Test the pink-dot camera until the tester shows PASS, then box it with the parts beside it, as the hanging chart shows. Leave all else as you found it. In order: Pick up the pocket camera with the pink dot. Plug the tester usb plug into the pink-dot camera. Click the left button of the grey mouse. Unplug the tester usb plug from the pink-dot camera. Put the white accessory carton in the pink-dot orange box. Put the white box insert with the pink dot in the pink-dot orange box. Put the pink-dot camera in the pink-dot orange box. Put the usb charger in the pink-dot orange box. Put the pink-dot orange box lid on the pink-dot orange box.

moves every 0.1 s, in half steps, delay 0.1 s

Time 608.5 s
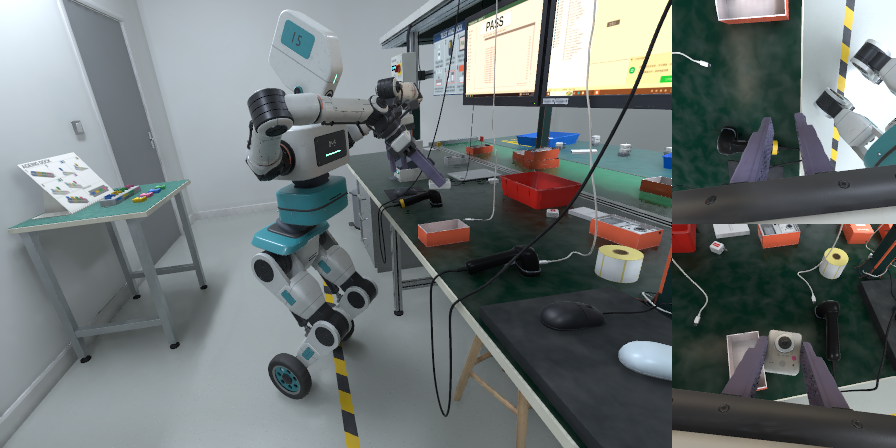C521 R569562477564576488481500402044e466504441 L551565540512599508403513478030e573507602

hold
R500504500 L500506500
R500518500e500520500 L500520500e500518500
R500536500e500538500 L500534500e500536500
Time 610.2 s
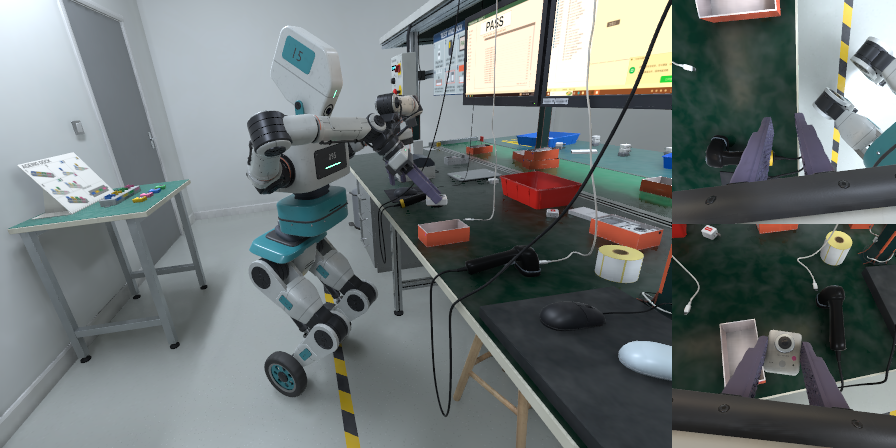C521 R564574476563576486479500402044e460515443 L548576539511599508403513480030e572518601

R497498499 L497498499 B451502443
R497498499 B445503435
B441504430
R498498501 B440504429
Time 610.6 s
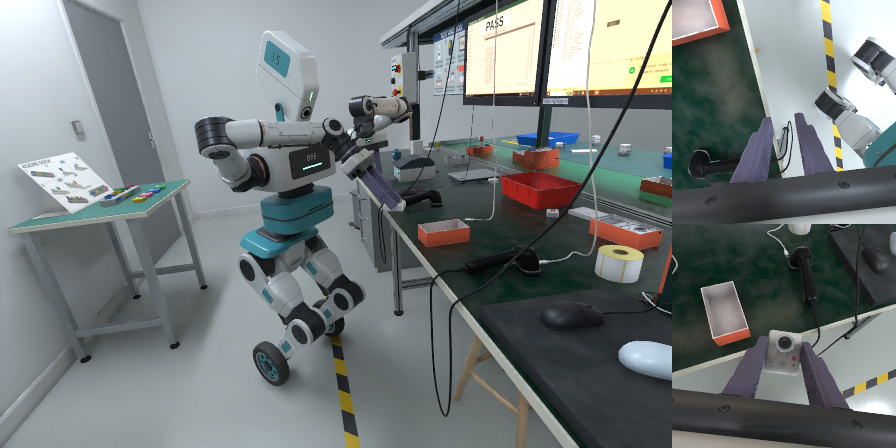C521 R531573472560576476463500407044e422515456 L525576537513599506401513497030e560518593

B442504431
B446503436
B453503444
B463502455
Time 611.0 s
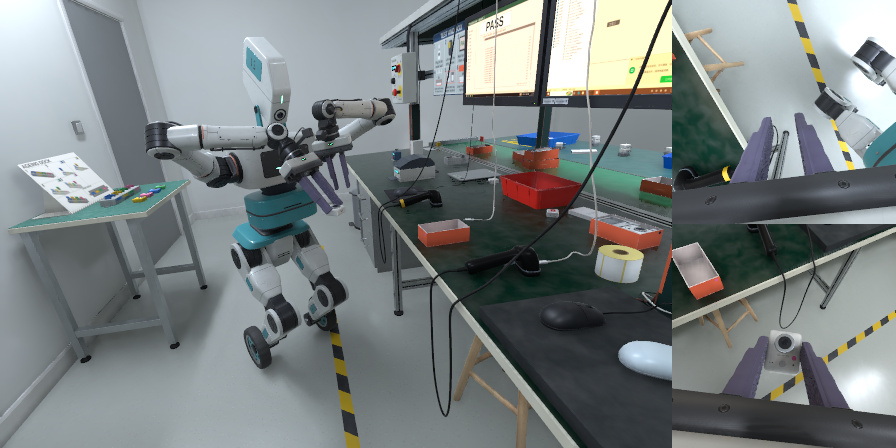C521 R489573475554576463444500417044e380515483 L497576540514599504402513518030e543518588

R504502500 B474501468
B485500482
L502502499
L503502501
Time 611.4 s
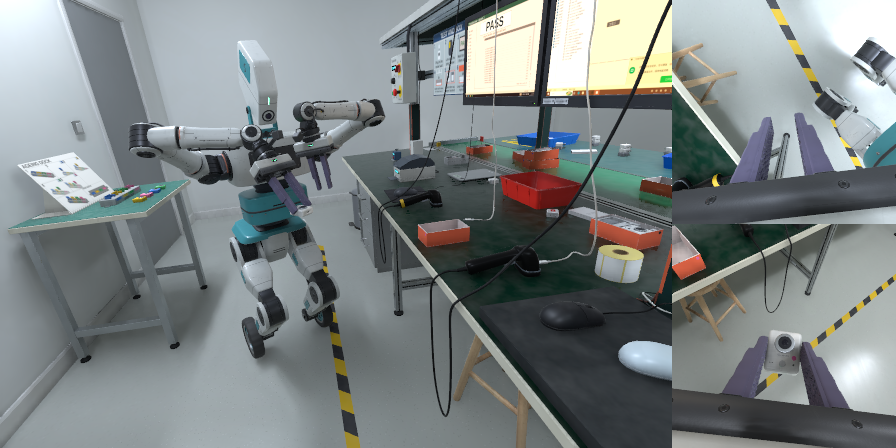C521 R469573480550576458435500424044e361515499 L484576543514599502405513528030e534518586

hold
R501500502
hold
hold
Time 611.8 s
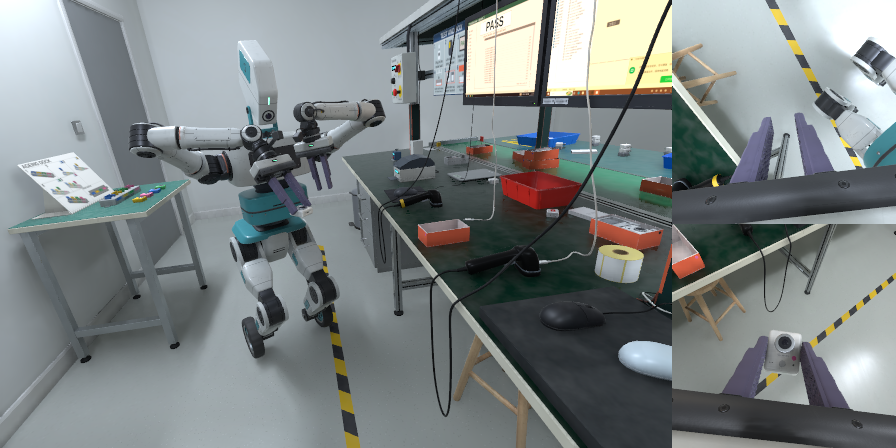C521 R470573480550576458435500424044e362515499 L484576543514599502405513528030e535518586

hold
B501500500
B506500499
B514500497
B522500495
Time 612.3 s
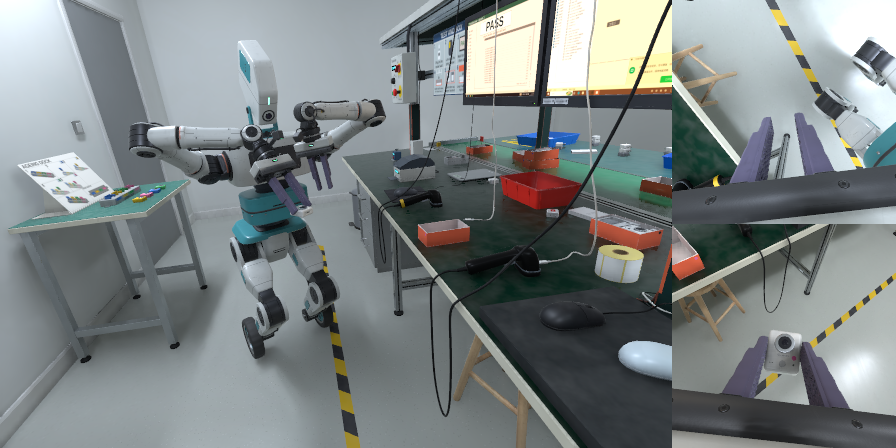C521 R470573479550576458435500424044e362515498 L485576542514599502405513528030e535518585

B529500494
B535500493
B542500491
B548499490
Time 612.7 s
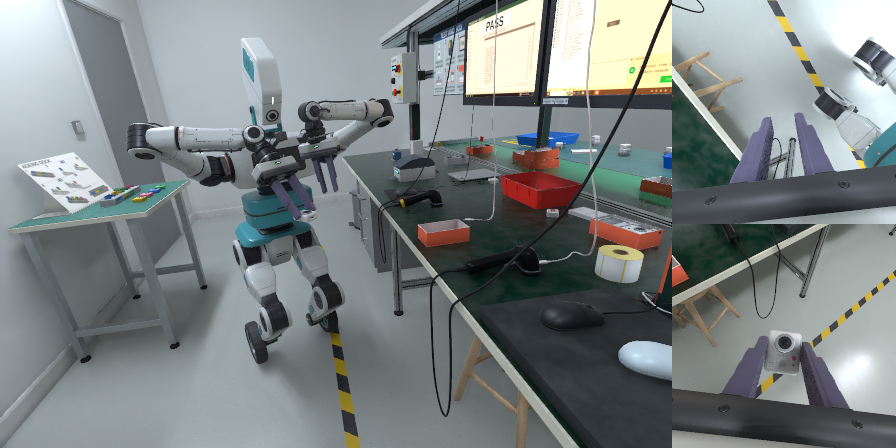C521 R474573466549576457434500425044e366515488 L490576529514599501406513530030e541518573

B553499489
B558499488
B562499486
B565499486
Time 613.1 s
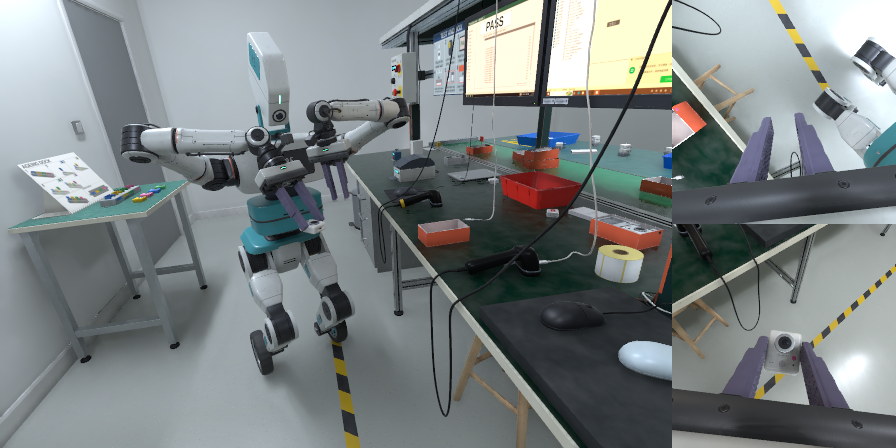C521 R481573443547576455431500427044e374515470 L499576505514599501407513533030e551518549

B567499486
B569499485
B570499485
B571499485
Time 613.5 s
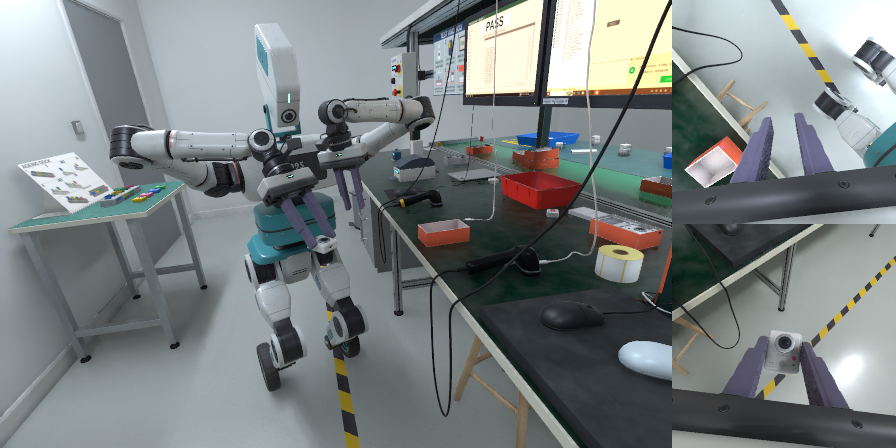C521 R488573413545576453428500431044e382515446 L509576475514599500408513538030e562518517

B570499485
B568499485
B566500486
B563500487
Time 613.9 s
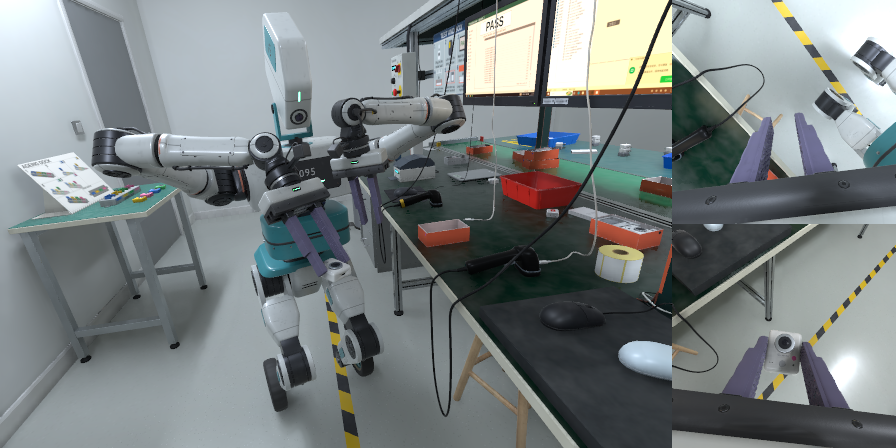C521 R494573384543576451425500434044e390515421 L518576444514599500410513542030e573518483

B559499487
B555499488
B549499490
B543500491
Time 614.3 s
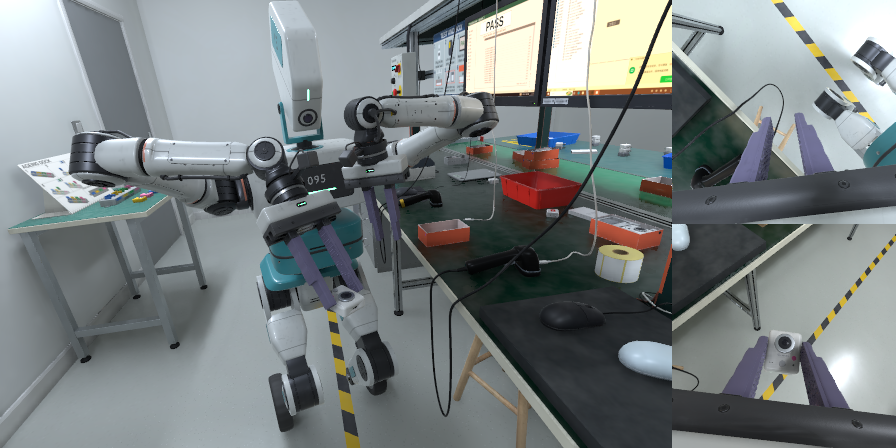C521 R498573358541576450422500437044e395515399 L524576418514599499412513545030e581518454

B537500492
B531500493
B524500495
B517500497
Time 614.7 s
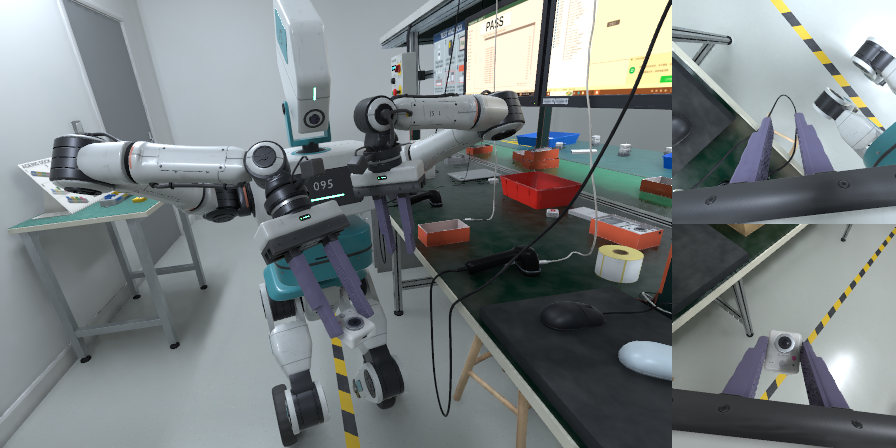C521 R500573343540576449421500439044e398515385 L528576402514599499413513547030e586518435

B509500498
hold
hold
hold
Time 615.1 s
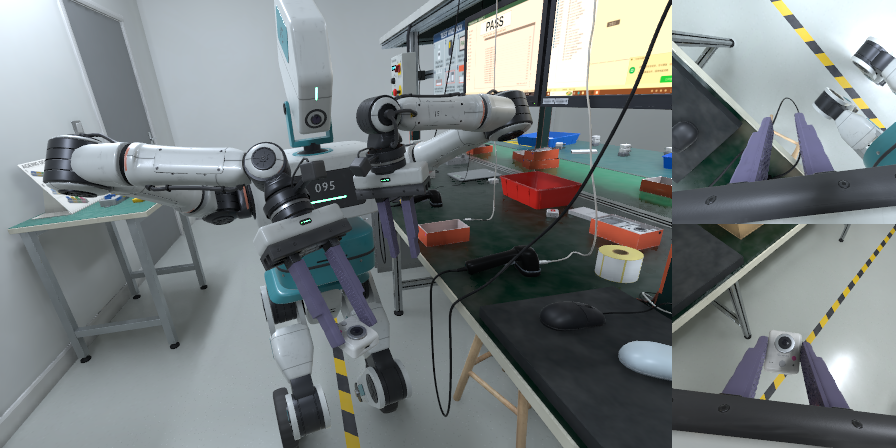C521 R500573340539576448421500439044e399515381 L528576399514599499413513548030e587518430

hold
L516502512497500504540
L534504527496498509540
L555506545494498515540
